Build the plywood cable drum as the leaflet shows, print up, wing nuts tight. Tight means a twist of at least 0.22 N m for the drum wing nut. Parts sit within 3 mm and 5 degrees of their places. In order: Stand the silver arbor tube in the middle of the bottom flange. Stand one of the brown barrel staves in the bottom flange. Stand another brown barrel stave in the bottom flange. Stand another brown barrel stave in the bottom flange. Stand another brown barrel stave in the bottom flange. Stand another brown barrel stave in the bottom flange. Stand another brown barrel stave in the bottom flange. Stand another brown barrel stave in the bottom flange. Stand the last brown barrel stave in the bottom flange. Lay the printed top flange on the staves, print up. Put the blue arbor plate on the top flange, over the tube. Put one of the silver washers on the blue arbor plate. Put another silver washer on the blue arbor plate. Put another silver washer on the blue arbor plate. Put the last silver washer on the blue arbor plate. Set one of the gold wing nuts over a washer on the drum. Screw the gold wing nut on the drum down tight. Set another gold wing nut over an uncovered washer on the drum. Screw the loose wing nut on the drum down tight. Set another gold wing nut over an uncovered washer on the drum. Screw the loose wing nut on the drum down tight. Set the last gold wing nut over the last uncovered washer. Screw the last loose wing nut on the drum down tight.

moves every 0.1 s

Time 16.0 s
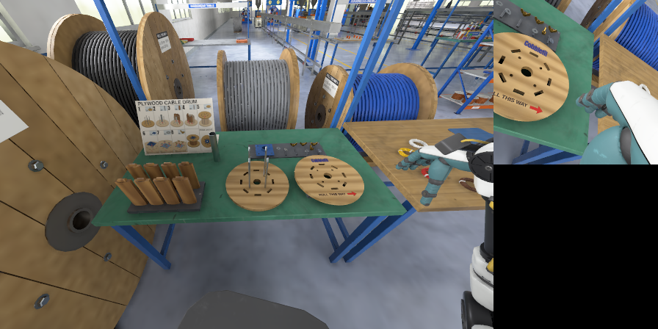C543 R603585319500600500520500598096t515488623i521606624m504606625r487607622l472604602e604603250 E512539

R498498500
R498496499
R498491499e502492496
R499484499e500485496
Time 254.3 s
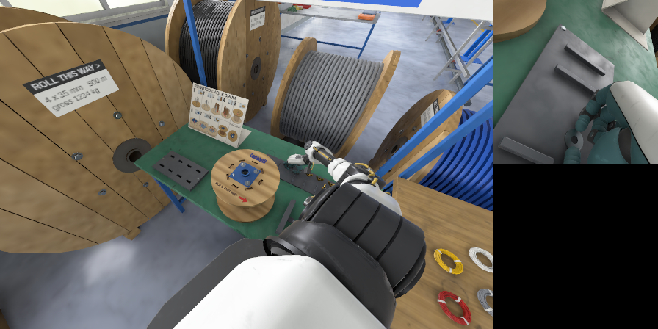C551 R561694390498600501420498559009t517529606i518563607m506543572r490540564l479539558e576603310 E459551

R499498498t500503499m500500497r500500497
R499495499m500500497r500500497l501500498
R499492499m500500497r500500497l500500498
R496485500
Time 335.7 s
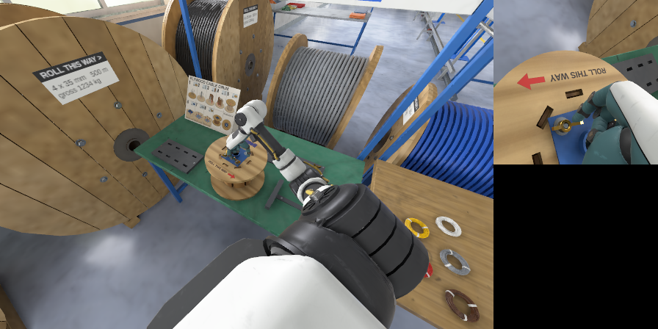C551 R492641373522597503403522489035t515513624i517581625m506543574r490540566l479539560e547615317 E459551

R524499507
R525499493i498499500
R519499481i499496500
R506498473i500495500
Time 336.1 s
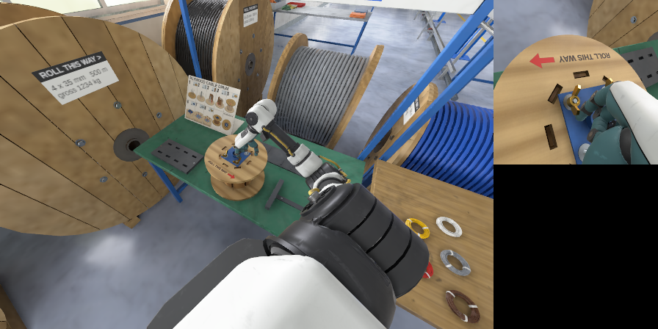C552 R500641372522598503403522490037t515513624i514586625m506543574r490540566l479539560e561608316 E459551

R493499471i501494500
R481499478i502495500
R475500489
R473499504
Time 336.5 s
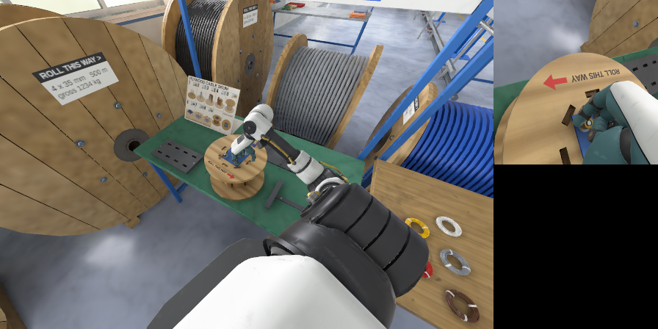C551 R495641364522598503403522490032t515512624i515576625m506543574r490540566l479539560e558613313 E459551

R478499516i501504500
R490499523i500505500
R504499524i499506501
R517499518i498505501
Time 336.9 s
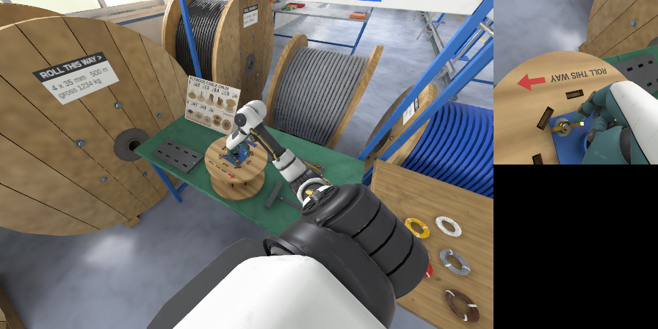C551 R491641372522597503403522489035t515513624i516582625m506543574r490540566l479539560e547615316 E459551

R524499508
R522499493
R516499482i500496500
R508498483i500495500
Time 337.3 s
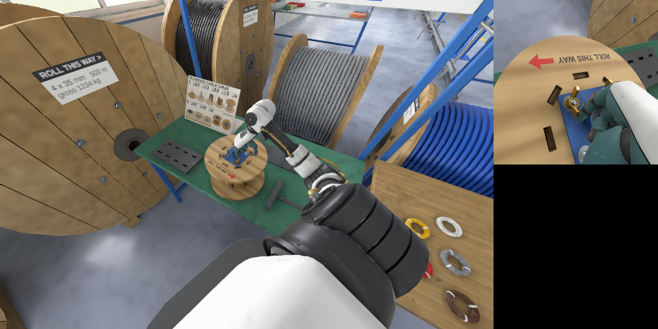C552 R499641372522598503403522490037t515513624i514586626m506543574r490540566l479539560e560609316 E459551

Ri501495499
R498498499i502495499
R497498502i502496500
R498498502
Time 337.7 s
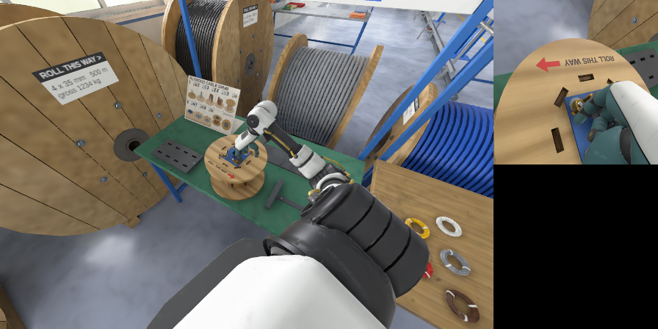C551 R500641371522597503403522490034t515512624i515580625m506543574r490540566l479539560e561609316 E459551

hold
Ri500501500
hold
hold
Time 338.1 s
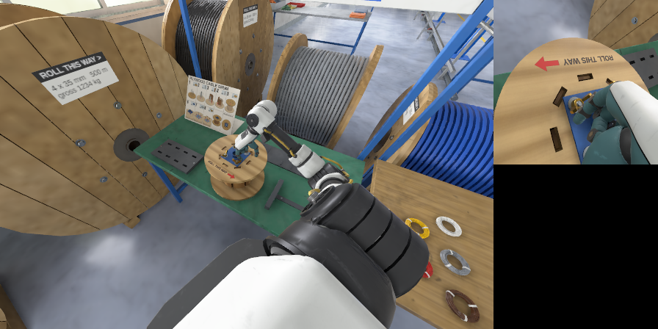C551 R500641371522597503403522490034t515513624i515580625m506543574r490540566l479539560e560609316 E459551

R499494499t500511500i500488500
R497489499500498500500t500512500
R491488497502489503500t500511500i500488500
R484492495504480507500t500510500i500495500
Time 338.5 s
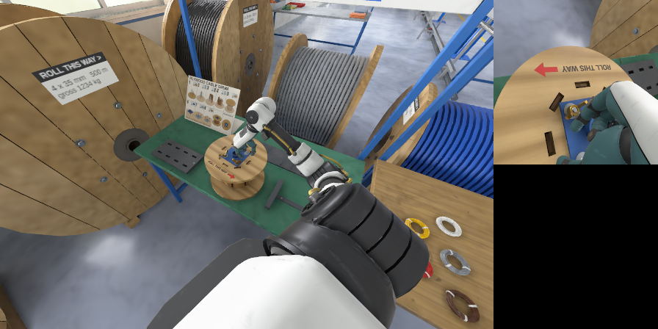C551 R497637371519598507404520480016t515524625i515568625m506543574r490540566l479539560e560608317 E459551

R479497492505472510500t500503500i500495500
R477501492505468512500t500504500i500495500
R479502493504471511500t500504499i500496499
R484501495502479508500t501517495i502484495m500500498r500500498l500500498
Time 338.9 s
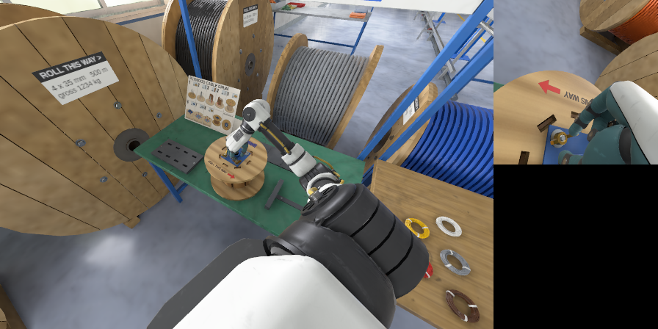C551 R488638369498599517418508444007t515530624i516562625m506543574r490540566l479539560e554611318 E459551

R491500496501489504500t500505499i500494499m500501500r499500500l500500499
R497499498t501512496i502487496m500500498r500500498l500500498
Rt500498501i500503501m500500501r500500501l501500501
R501499499500500500500t499493502i498509502m500500501
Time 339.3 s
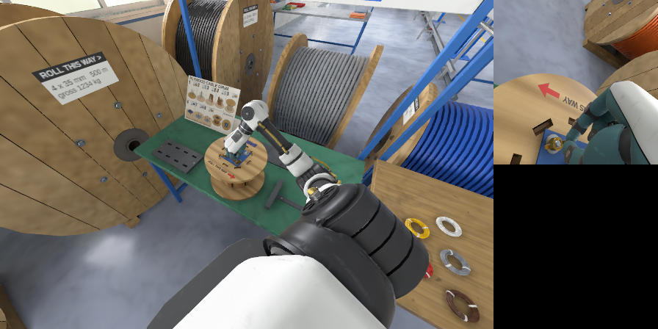C551 R487638368495598517421507439000t516539622i517554623m506544573r490540565l479539559e552612318 E459551

R500498499t499491503i498510503
hold
hold
R499501498500501500500i500501500
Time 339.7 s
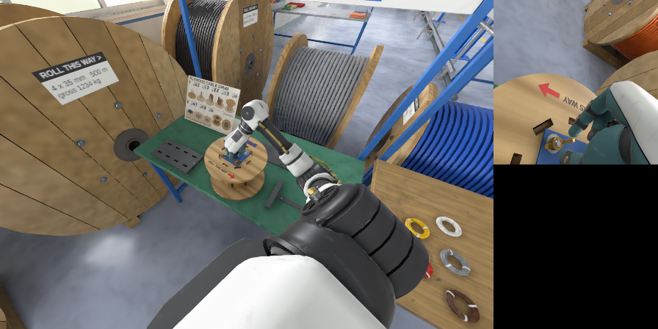C551 R487638368495598517421507439007t515531625i515562625m506544574r490540566l479539559e552611318 E459551

R499505498500503500500
R500509499500505501500
R500510499499509502500
R500508499499519503500
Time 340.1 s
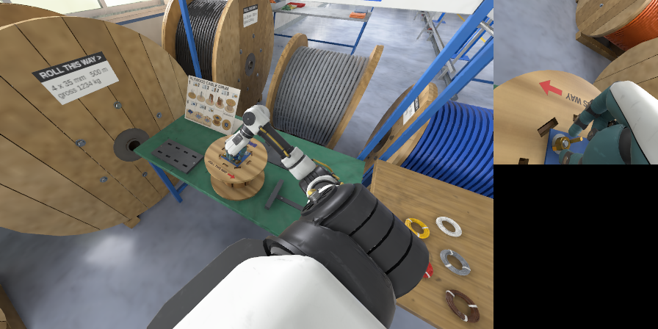C551 R487643368495599516415504448008t515531625i516562625m506544574r490540566l479539559e554612316 E459551

R500505499499529505500
R500502499499538507500
R500499499498544508500
R499498499498546508500
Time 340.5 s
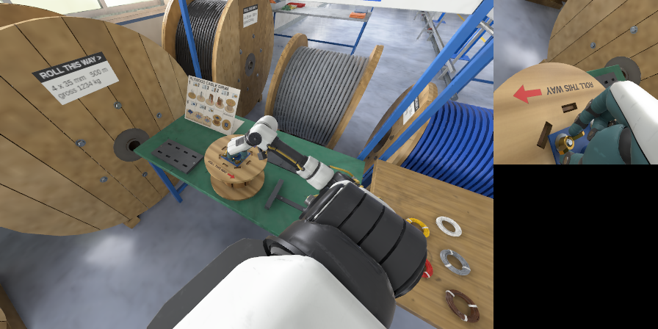C551 R487644368495599516400495502008t514531625i516563625m506544574r490540566l479539559e568610309 E459551

R499499499498546508500
R498499499498547508500
R498499499498547508500t502501500i499499500
R498499499498547508500
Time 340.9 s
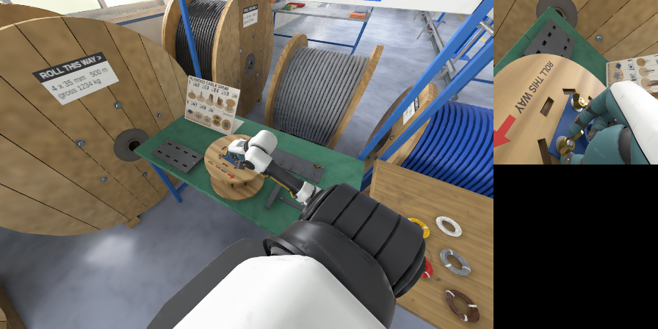C551 R487644368494598516424485564009t512530625i515563626m506544574r490540566l479539559e565621295 E459551

R499499499498548507500t504502500
R499499500498547507500t505502500
R499499500498547507500t506502499
R499499500498546506500t508502499
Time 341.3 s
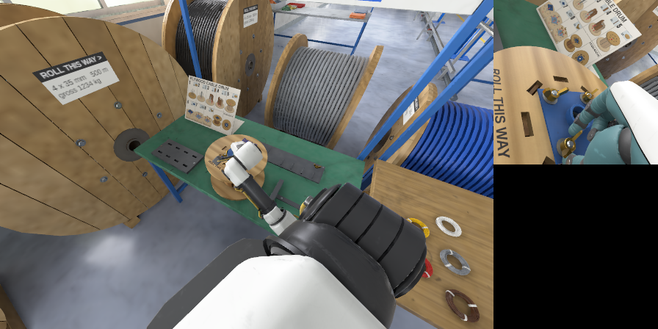C551 R487644368494598517483483597009t509530624i516564626m506544574r490540566l479539559e540635280 E459551

R499499500498543506500t510503499i499498499
R500498499498533505500t512503500
R500498499499522503500t513504500
R500498499500512501500t515504500
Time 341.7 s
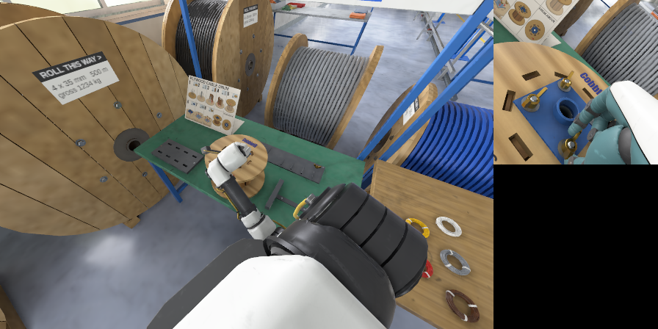C551 R487644369495598517523485596009t507529624i516563625m506544574r490540566l479539559e522636275 E459551

R500498498500505500500t510505500i499496499
Rt509509499i500492498m500500498r500500498l500500498
Rt509514497i501487496m500500497r500500497
Rt509513497i501488496m500500497l500500497
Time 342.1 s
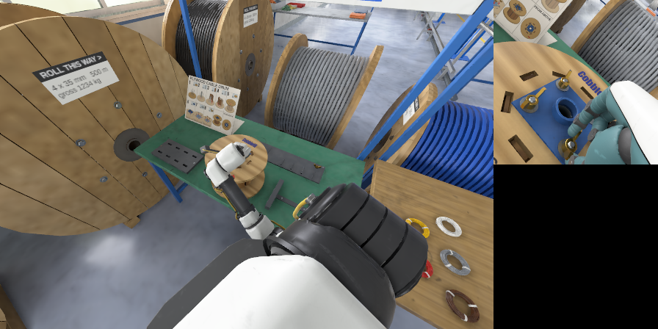C551 R487644369495598517525485596007t507530623i517561625m506544572r490540564l479539558e521636275 E459551

R500498498500499500500t509511498i501490497l501500499
R500498498500494499500t508504500i499497499m500500501r500500501l500500501
R500498499501486497500t508497501i498504500m500500502r500500502
R501497499501477496500t507495501i498507500m500500502l500500502
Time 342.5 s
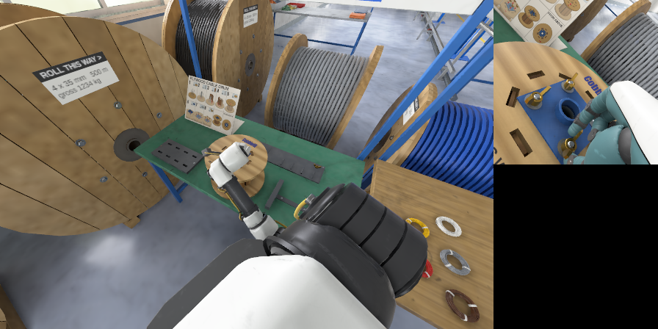C551 R487644369495598517510484598010t509529624i516563625m506544573r490540564l479539558e524636276 E459551

R501494500501473496500t508495500i499507500m500500502r500500502
R500490500501473496500t507495500i499507500l500500501
R502488500501480496500t505497500i499503500
R508487502501490498500t501499500i499500500
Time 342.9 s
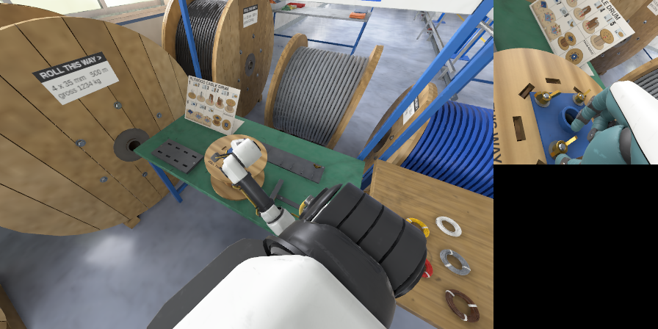C551 R488640369496598517476483596018t517524624i515570625m506544574r490540566l479539559e537635281 E459551

R518489505500500499500t498501500i500499500
R530493508498507500500
R541498512498511500500i500499500
R550502515498514499500
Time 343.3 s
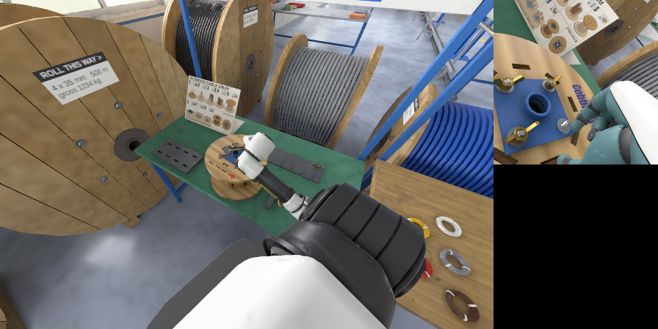C551 R502639373498599515486485598017t515525624i515569625m506544574r490540566l479539559e557628289 E459551

R554506516498515499500
R553509517498516500500
R551513517498516500500
R549518517498516500500
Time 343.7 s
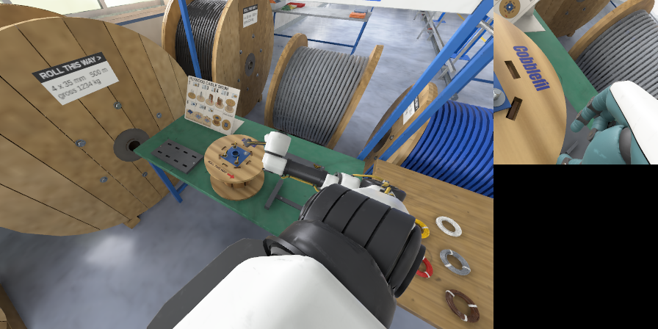C551 R524644380501599512509488599017t515525624i515569625m506544574r490540566l479539559e584603299 E459551

R547523517498515500500
R546528517498514500500
R546531516498513500500
R547531514498512501500
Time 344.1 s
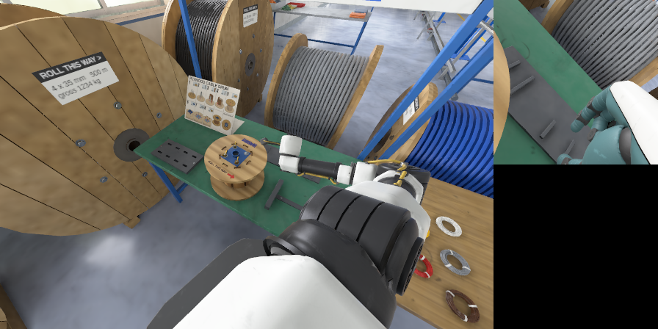C551 R545657387502600508528492596016t515525624i515569625m506544574r490540566l479539559e591590303 E459551

R549529512498511501500
R550527511498509500500
R551526509498508500500
R553524508498508501500
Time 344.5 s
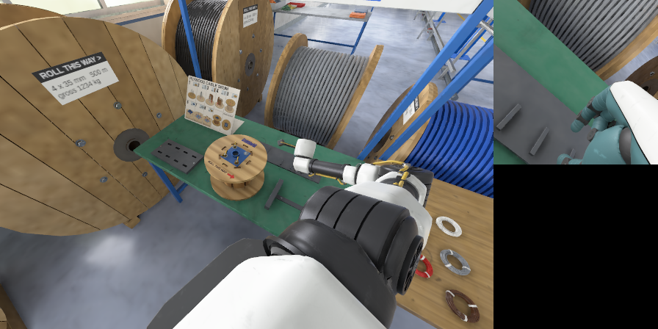C551 R566669392502600504541496591016t515525624i515569625m506544574r490540566l479539559e592590302 E459551

R553522507498508501500
R555520506498507500500
R552518505499506500500
R546514504499505500500
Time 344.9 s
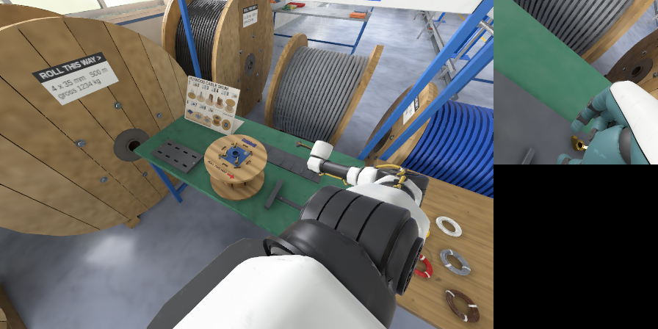C551 R589678395500600501550499587016t515525624i515569625m506544574r490540566l479539559e591593301 E459551

R536511503499504500500
R524506502500503500500
R514503500500502500500
hold
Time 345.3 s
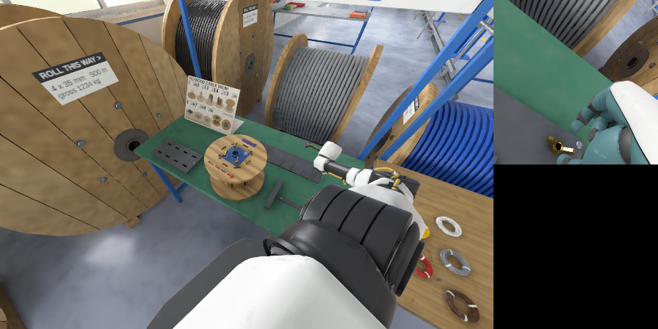C551 R599682396500600500553500585016t515525624i515569625m506544574r490540566l479539559e588596301 E459551

hold
hold
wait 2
R498497500
hold
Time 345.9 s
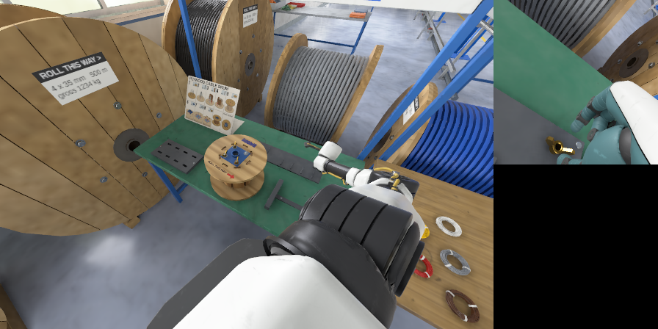C551 R599681396500600500553500585016t515525624i515569625m506544574r490540566l479539559e588596301 E459551

hold
hold
R499500499500499500500
R499503499500498500500
R499507499
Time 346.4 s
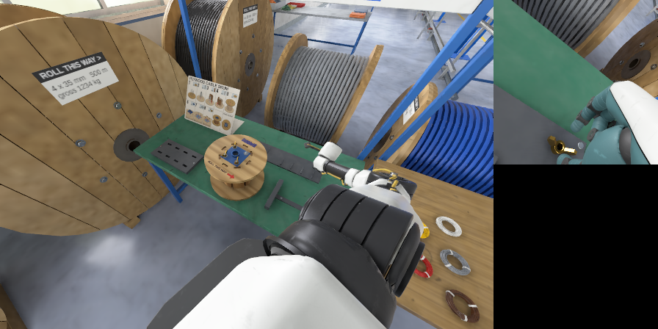C551 R599683396500600500551500586016t515525624i515569625m506544574r490540566l479539559e587598301 E459551

R499509499500499500500
R498510499
R498509499
R498507498
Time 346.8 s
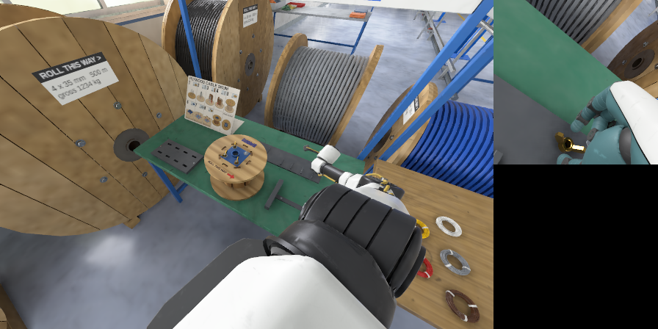C551 R598688396500600500551500586016t515525624i515569625m506544574r490540566l479539559e583603301 E459551

R498504498
R499501499
hold
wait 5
R500498499
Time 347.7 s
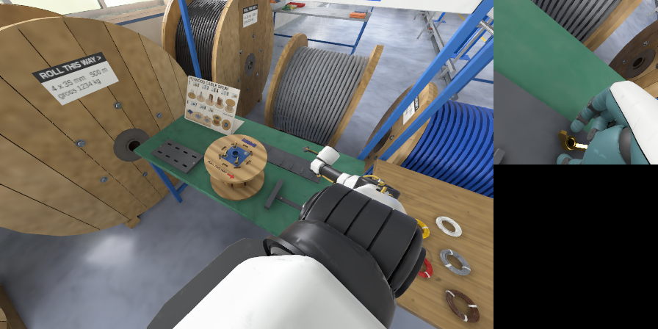C551 R598689396500600500551500586016t515525624i515569625m506544574r490540566l479539559e582604301 E459551

hold
hold
hold
Rt500504500i500496500
hold
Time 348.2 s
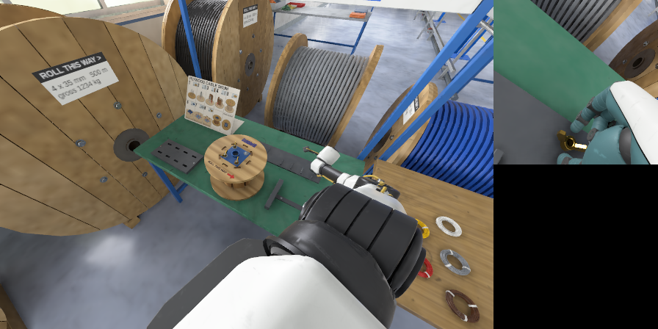C551 R599689396500600500551500586014t515527624i515567625m506544574r490540566l479539559e582604301 E459551

Ri500495500
Rt500503500i501495500
Rt500503500i501495500
Rt500503500i501495500
